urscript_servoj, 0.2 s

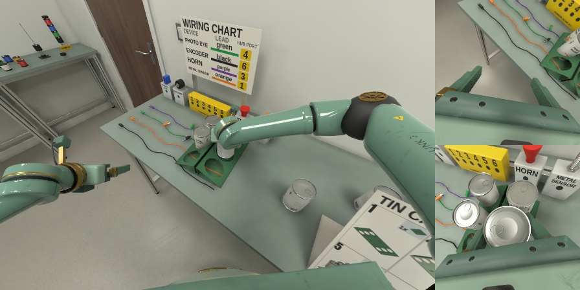R joints 87 21 -109 96 61 -84 -57, 567 -86 990, 66 -7 -74, -10 -100 0, 74. L joints 13 70 -28 134 52 -74 -108, 436 313 1019, 67 -7 -74, -10 -100 0, 106. Torso joints 413. Base. Camera 121 -7 1448, 66 -6 -75, -10 -100 0
servoj([1.5213, 0.3701, -1.8951, 1.6808, 1.0582, -1.4697, -0.9933]) # right
rq_move(83) # right
servoj([0.2300, 1.2135, -0.4814, 2.3317, 0.9074, -1.2863, -1.8800]) # left
rq_move(10) # left
set_torso([0.413])
set_base([0.000, 0.000, 0.0000])

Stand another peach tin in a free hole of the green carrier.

servoj([1.4731, 0.3487, -1.9097, 1.6287, 0.9963, -1.4281, -0.9948]) # right
rq_move(107) # right
servoj([0.2279, 1.2151, -0.4806, 2.3320, 0.9059, -1.2829, -1.8802]) # left
set_base([0.000, 0.000, 0.0003])
